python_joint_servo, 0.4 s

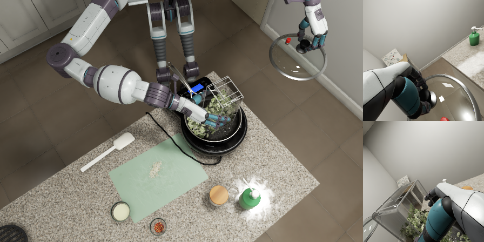R joints 100 47 -75 105 101 -31 53, 728 38 1175, -26 85 -47, 96 29 -2, 119, tips 21 -15 151, 29 131 153, 5 119 156. L joints 150 92 -102 129 72 -90 56, 536 478 1224, 1 1 -100, -93 -38 -1, 32, tips 21 -29 153, 34 -82 154, 9 -81 154. Torso joints 481. Base. Camera 1247 -213 2250, -41 8 -91, 21 98 0
right.servo_j([1.737, 0.821, -1.315, 1.832, 1.759, -0.542, 0.931])
right.gripper.move(0.119)
right.move_thumb(0.021, -0.015, 0.151)
right.move_index(0.029, 0.131, 0.153)
right.move_middle(0.005, 0.119, 0.156)
left.servo_j([2.610, 1.605, -1.788, 2.254, 1.263, -1.567, 0.984])
left.gripper.move(0.032)
left.move_thumb(0.021, -0.029, 0.153)
left.move_index(0.034, -0.082, 0.154)
left.move_middle(0.009, -0.081, 0.154)
torso.move(0.481)
base.move(0.000, 0.000, 0.000)

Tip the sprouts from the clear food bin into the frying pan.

right.servo_j([1.690, 0.799, -1.269, 1.786, 1.827, -0.527, 0.864])
right.gripper.move(0.105)
right.move_thumb(0.023, 0.012, 0.156)
right.move_index(0.028, 0.106, 0.158)
right.move_middle(0.006, 0.102, 0.155)
left.servo_j([2.613, 1.605, -1.785, 2.255, 1.267, -1.571, 0.984])
left.gripper.move(0.017)
left.move_thumb(0.023, -0.059, 0.144)
left.move_index(0.031, -0.063, 0.148)
left.move_middle(0.008, -0.067, 0.149)
